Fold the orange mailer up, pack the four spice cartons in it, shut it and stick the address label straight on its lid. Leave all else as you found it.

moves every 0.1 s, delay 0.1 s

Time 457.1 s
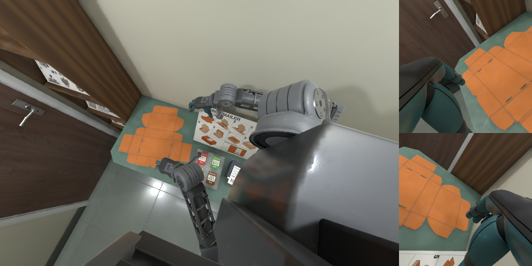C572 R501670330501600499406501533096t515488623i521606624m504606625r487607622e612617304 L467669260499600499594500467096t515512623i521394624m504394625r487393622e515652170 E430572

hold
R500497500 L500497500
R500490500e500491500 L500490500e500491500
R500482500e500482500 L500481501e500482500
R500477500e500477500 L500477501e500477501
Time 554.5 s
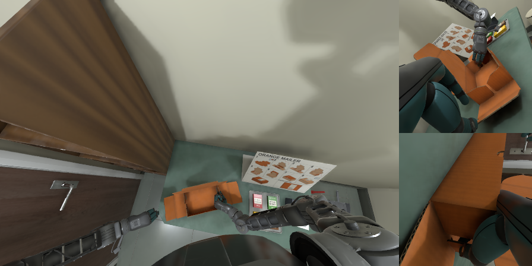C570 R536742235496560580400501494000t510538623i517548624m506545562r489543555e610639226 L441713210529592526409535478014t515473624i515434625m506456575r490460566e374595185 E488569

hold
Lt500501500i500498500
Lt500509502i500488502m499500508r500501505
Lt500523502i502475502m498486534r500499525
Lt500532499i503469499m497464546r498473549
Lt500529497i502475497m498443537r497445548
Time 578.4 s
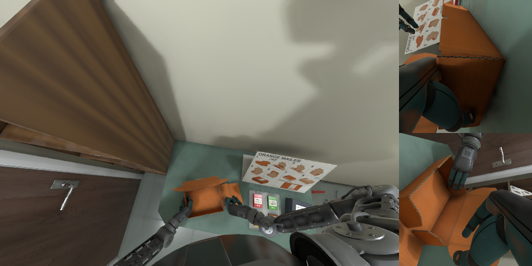C570 R549711230489579561401498484013t515527624i515567626m506543574r490540566e638611235 L481741225493562578403513481006t516463624i521444624m504442625r488440622e417637163 E488569

R531529490488493487500e504494501
R533528487485492488500e505493499
R535525485483492489500e505492500
R534521485481493492500e504492501
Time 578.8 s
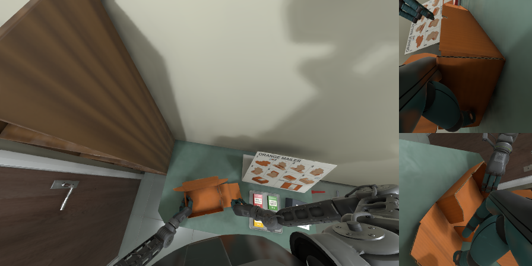C570 R561723225498589545405512473013t515527624i515567626m506543574r490540566e640608235 L481741225493562578403513481006t515463624i521444624m504442625r488440622e417637163 E488569

R533515486481494496500e505490501 Lt497487495r500503499
R528509490481496500500e505491501
R523503495482498503500
R516497501485501508500e504491502
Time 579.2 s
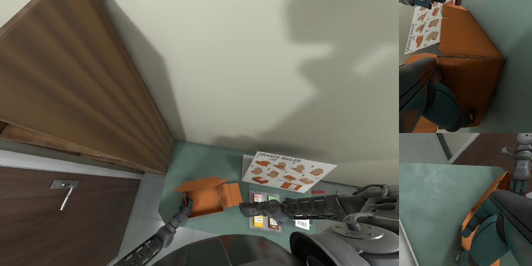C570 R575730218502598520408510461013t515527624i515567626m506543574r490540566e642605235 L481741225493562578403513481006t515463624i521444624m504442625r488440622e417637163 E488569

R512493508488504511500e504491500
R508489515492507513500e504491500
R504487524496508513500e503492501
R504486527498508513500e503493500
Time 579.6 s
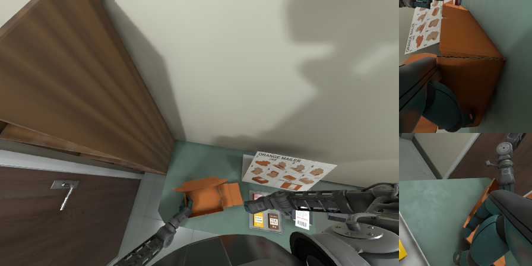C570 R580728220488599502407489465013t515527624i515567626m506543574r490540566e644601236 L481741225493562578403513481006t515463624i521444624m504442625r488440622e417637163 E488569

R502486529501509513500e503494500
R503486529503509512500e502495501
R504488527504508510500
R503490523504507508500
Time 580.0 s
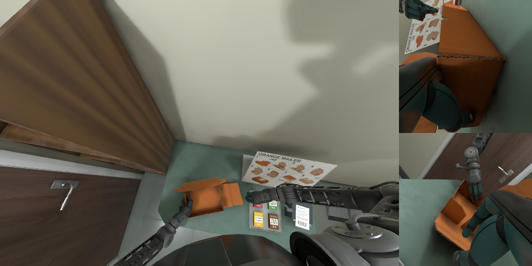C570 R580721232470595505407472477013t515527624i515567626m506543574r490540566e645598236 L481741225493562578403513481006t515463624i521444624m504442625r488440622e417637163 E488569

R502493516503505505500
R501496509502502503500
R501499503
hold
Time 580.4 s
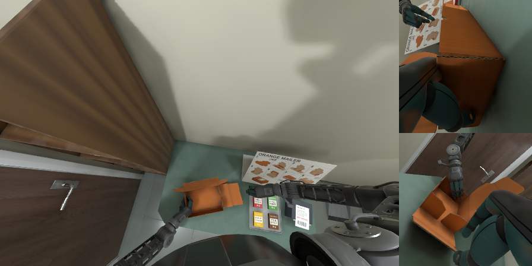C570 R581718240463592511408465482013t515527624i515567626m506543574r490540566e645597236 L481741225493562578403513481006t515463624i521444624m504442625r488440622e417637163 E488569

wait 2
Rt500498501i500503501m500500502
Rt500489502i500514502m499499513r500499508
Rt500475502i501524502m498514536r499505532
Rt500467499i504528499m497546546r497536552
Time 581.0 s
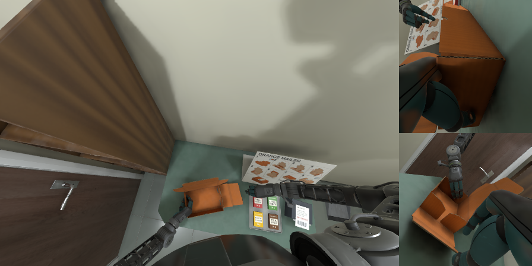C570 R581718240462592511408465482024t515520626i515577627m506542584r490539572e645597236 L481741225493562578403513481006t515463624i521444624m504442625r488440622e417637163 E488569

Rt500473496i504524496m499560533r496564543
Ri505514496m500540513r498558519
Ri503507498m500522500r501526502
Rm500509499r501511498
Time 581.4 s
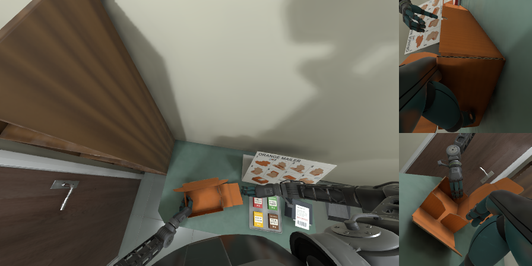C570 R581718240462592511408465482096t515488623i520603625m504599626r486601623e645597236 L481741225493562578403513481006t515463624i521444624m504442625r488440622e417637163 E488569

hold
hold
R502505502500501499500t500505501i500498501m500497500r500498500
R503510503500501498500t500517501i500488501m500488500r500487500
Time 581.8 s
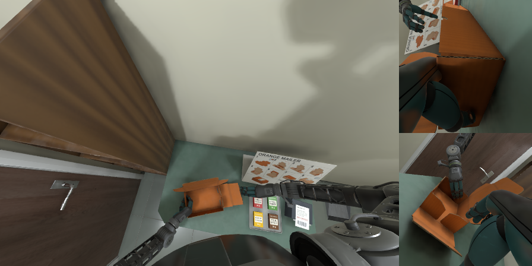C570 R581718240462592512408465482096t515488623i521605624m504606625r487607621e645597236 L481741225493562578403513481006t515463624i521444624m504442625r488440622e417637163 E488569

R504512503500500498500t500516501m500488500
R504512502501500498500t500512500i500489500m500488500r500488500
R504512502501500497500i500489500m500488500r500488500
R504512502500501497500t500507500i500489500m500489500r500489500
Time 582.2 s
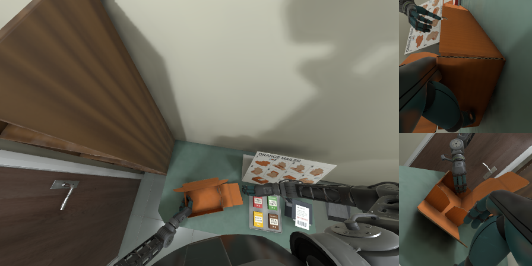C570 R582724241465593512407468483070t515505624i521591626m504591625r487591622e644600236 L481741225493562578403513481006t515463624i521444624m504442625r488440622e417637163 E488569

R504512504500501498500t500509500i500499500m500499500r500496500
R504512503500500498500t501525497i500492499m500497499r500498500
R503512503501500497500t500506500i500495500m500497500r500499500
R505512503t501516497i500486498m500490499
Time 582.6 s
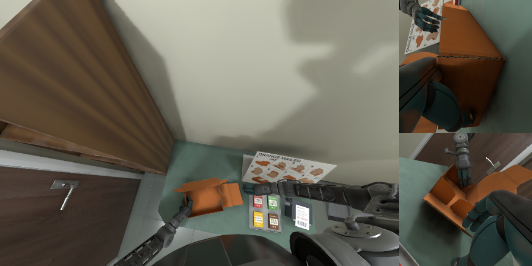C570 R584729242469594513406471483044t515523623i521580625m504584625r487583622e642604236 L481741225493562578403513481006t515463624i521444624m504442625r488440622e417637163 E488569

R504512502500501498500t499488501i500503500m500499500
R504511503500501498500
R503507502500500498500
Rt500495500
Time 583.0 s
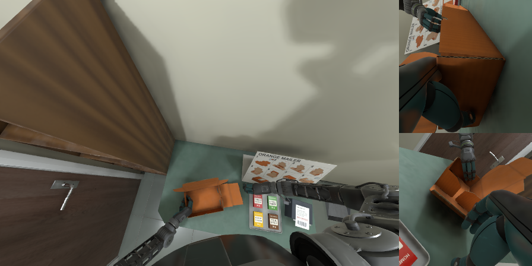C570 R586734243472595513405474484051t515515624i521581625m504581625r487583622e641607236 L481741225493562578403513481006t515463624i521444624m504442625r488440622e417637163 E488569

hold
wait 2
L498506500504501501500
L498508500504502500500
L498510499505503500500t501485495r500502499
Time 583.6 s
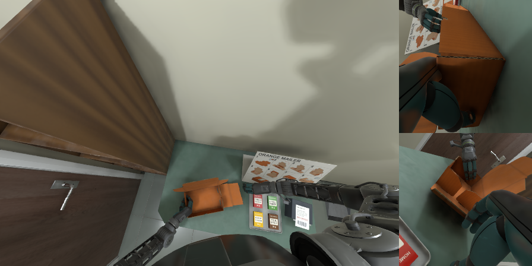C570 R586734243472595513405474484054t515512624i521582625m504582625r487583622e640607236 L481741225493562578403513481006t515463624i521444624m504442625r488440622e417637163 E488569

L498510499
L498507498505501503500
L499503498505499504500
hold
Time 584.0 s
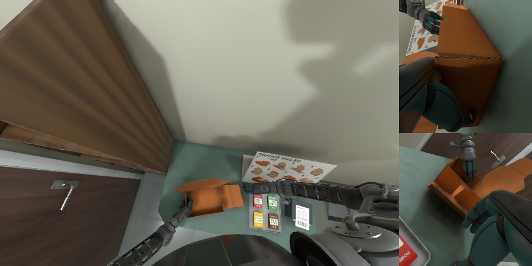C570 R586734243472595513405474484054t515512624i521582625m504582625r487583622e640608236 L482742225496563578402514483006t515463624i521443624m504442625r487439622e417637165 E488569

L499503499505499502500
hold
hold
R499502496500501501500t500506500i500494500m500495500r500494500
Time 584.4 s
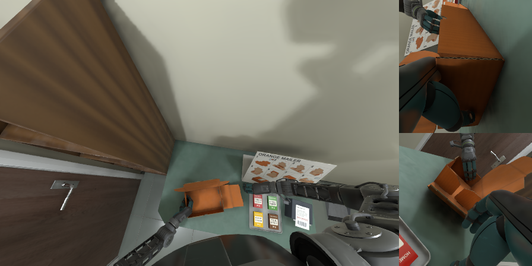C570 R586734243472595513405474484054t515512624i521582625m504582625r487583622e640607236 L482741225494562578402513482006t515462624i521443624m504441625r487439622e417637163 E488569

R498504493500502502500i500489500m500490500r500489500
R498505491500502503500i500495500m500494500r500495500
R498504492500502503500t500504500i500495500m500496500r500495500
R497504491500502503500m500498500
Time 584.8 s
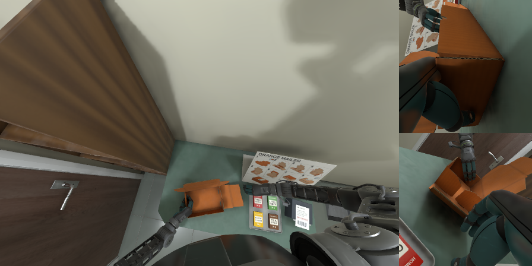C570 R585735241470594514405472486041t515517624i521573625m504574625r487574622e640609234 L482741225494562578402513482006t515462624i521443624m504441625r487439622e418637163 E488569

R497506491500502503500t500503500
R492509492499501504500t500503500i500498500
R485510495500500504500t501508499i500496499m500498500
R482502497500499505500t501503499i500499499m500501500r500503500
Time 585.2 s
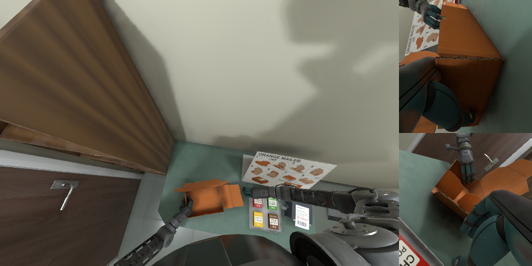C570 R583738237465593514406467488035t515521624i521571625m504572625r487572622e637614232 L482741225494562578402513482006t515463624i521443624m504441625r487439622e418637163 E488569

R482493497500499506500t500494500i500507500m500507500r500507500e497503504
R481488498499499507500t500487501i500513501m500511501r500509500
R480487498499498507500m500509501r500507500
R480484497500499505500t500494500m500506500
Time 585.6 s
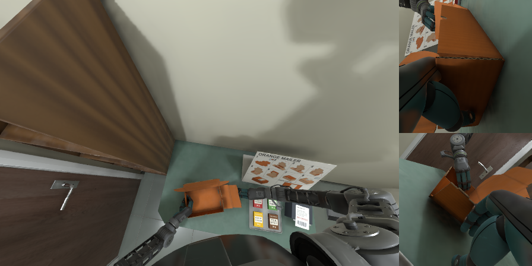C570 R574736236457589513410459487044t515518624i521576625m504577625r487578622e635616233 L482741225494562578402513482006t515463624i521443624m504441625r487439622e418637163 E488569

R481483497500499503500i500502500m500504500
R480482497
R479483497500500500500
R477485496500501497500
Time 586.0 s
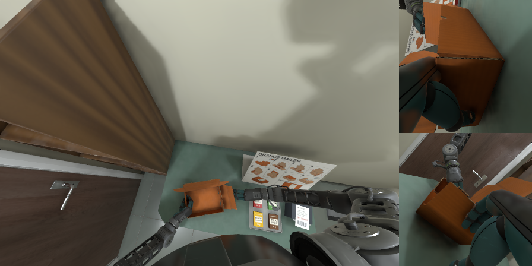C570 R565729235452587512412454486055t515512624i521582625m504583625r487582622e637614233 L482741225494562578402513482006t515463624i521443624m504441625r487439622e418637163 E488569

R475487496500501495500
R474489496501501495500m500501500
R473491496501501495500m500500499
R473495496500501495500m500499500
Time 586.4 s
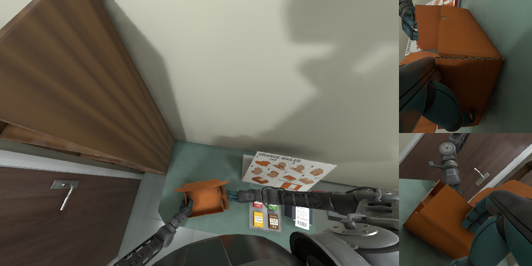C570 R555724233458590513410459487055t515512624i521582625m504583625r487582622e639611232 L482741225494562578402513482006t515463624i521443624m504441625r487439622e418637163 E488569

R474500496500501495500
R475505496501501495500
R476509496502501494500
R477513497505502493500
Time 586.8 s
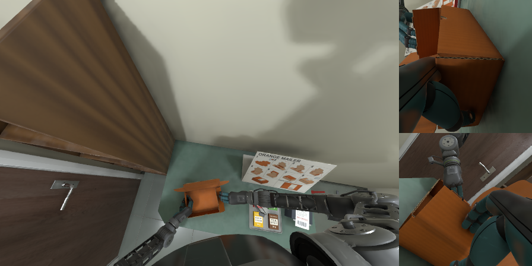C570 R544723231465593514407466488054t515512624i521581625m504582625r487582622e637615230 L482741225494562578402513482006t515463624i521443624m504441625r487439622e418637163 E488569

R478515498508502493500i500503500
R484518499511502492500i500504500
R491519501512503492500t500503500i500499500m500496500r500497500
R498515500509503495500t500509500i500494500m500497500
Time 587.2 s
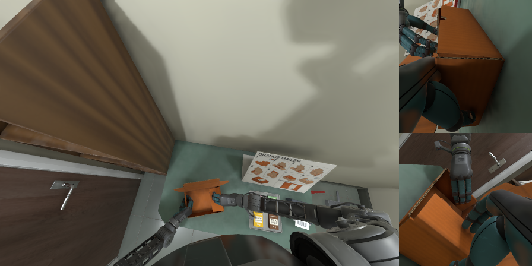C570 R535729231475593525403477487055t515512624i521582625m504582625r487582622e631623217 L482741225494562578402513482006t515463624i521443624m504441625r487439622e418637163 E488569

R501510501506501497500t501522497i500486499m500494499
R502507503504500498500t501522496i500486498m500495499r500495500
R500507502502501499500t500496500i500502500m500496500
R500506501501501499500t501505500i500497500r500494500
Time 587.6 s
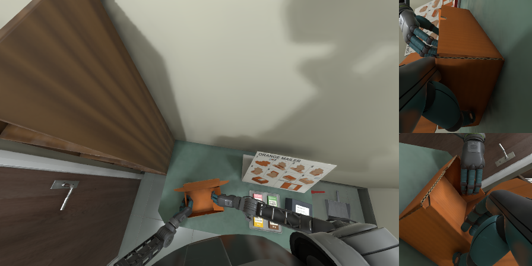C570 R535734231480592535402484487033t515526623i521573625m504576625r487578622e627626207 L481741225494562578402513482006t515463624i521443624m504441625r487439622e417637163 E488569

R500506500501501498500t502515497i500491499m500497499
R502506500500501496500t501512498i500492499m500499499
R501507500500502496500t501512497i500490498m500496499r500496500
R499507500500502497500t502511497i500491498m500495500r500495500
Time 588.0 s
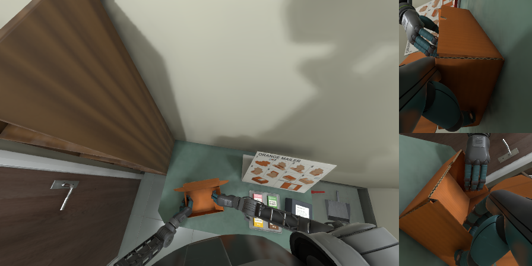C570 R536736232484592536401487489027t514530623i521570625m504573624r487572622e625627204 L481741225493562578403513482006t516463624i521443624m504441625r487439622e417637163 E488569

R500507499500502496500t502509498i500494499m500496500
R500507499500502496500t503505499i500499500m500499500
R500508499500502496500t503502500r500499500
R501509500500501496500i500499500r500498500
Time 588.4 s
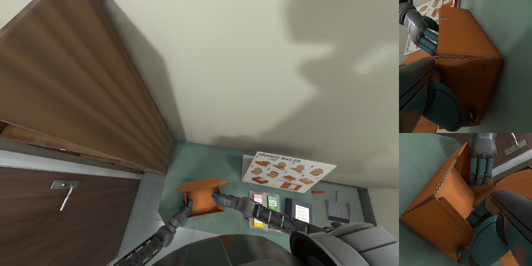C570 R537739232490592537401493491019t514533622i521566624m504569624r487568622e622628200 L481741225493562578403513482006t516463624i521443624m504441625r487439622e417637163 E488569

R502509501500501496500t502501501m500500501
R503509501500501496500t501501500
R504510501500502496500i500498500
Rt500499500i500499500
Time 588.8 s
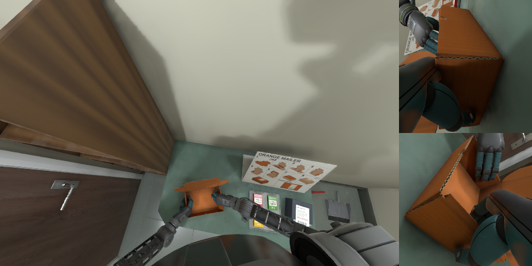C570 R537742232495593537400498493021t516532623i521568624m504569625r487567622e619630197 L481741225494562578402513482006t516463624i521443624m504441625r487439622e418637163 E488569

R504504501t499497501i500500501m500501500
hold
Rt499493501i500501500m500499500r500503500
Rt500502501m500496500r500499500
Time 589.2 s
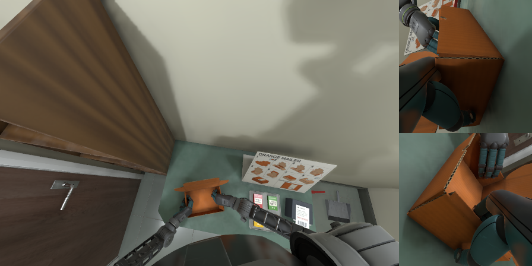C570 R537743232497593537400500494025t515530623i521569625m504570625r487568622e618631196 L481741225494562578402513482006t516463624i521443624m504441625r487439622e418637163 E488569

Rt500503501m500501500r500499500
Ri500501500m500501500r500499500
R504501502499500498500t500505500
Rt500505499
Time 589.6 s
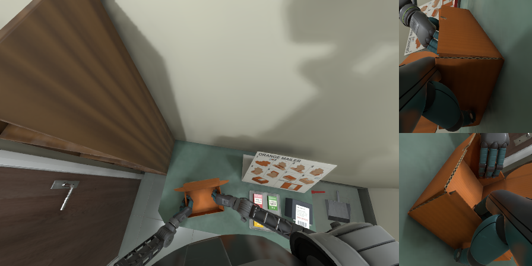C570 R537743232498593537400500494025t515531625i521571625m504571625r487569622e618631196 L481741225494562578402513482006t516463624i521443624m504441625r487439622e418637163 E488569

R503501502499501498500t500505500i500501500
Rt500504500 Lt499486495m500506498
R503501501500501498500
R503501502499501499500t500507497i500495499m500497499r501497499
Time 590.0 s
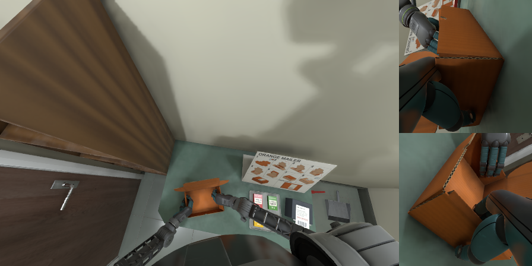C570 R538743232500593536400502495022t515536625i521573625m504572625r487570622e618631195 L481741225494562578402513482006t516463624i521443624m504441625r487439622e418637163 E488569

R503500502499499503500t502523489i500485496m500491497r501494498
R504500502499498506500t505537478i499477493m500487495r501493498
R503499501499497508500t506538476i499477492m500487495r500493498
R501499501498497509500t506534479m501488496r500492498
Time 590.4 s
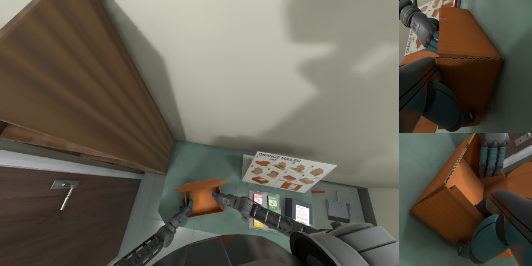C570 R539743233496593536400499493011t515542622i521567624m504569624r488569621e620630199 L482741225494562578402513482006t515463624i521443624m504441625r487439622e418637163 E488569

R499498500498497510500t506531481r500492498
R500498500498497510500t506530482
Rm500489496r501491498
Rt506529483
